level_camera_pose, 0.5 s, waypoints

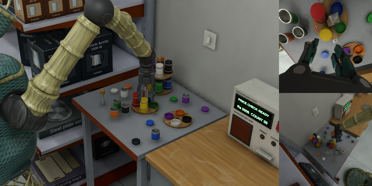R 43 1104 1818, 0 100 0, 100 0 0, 50. Base. Camera 1223, 0 51 86, 100 -1 0
R511776704500600500600500500050 B500500500

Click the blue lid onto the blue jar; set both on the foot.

R516789686500600500596500471055
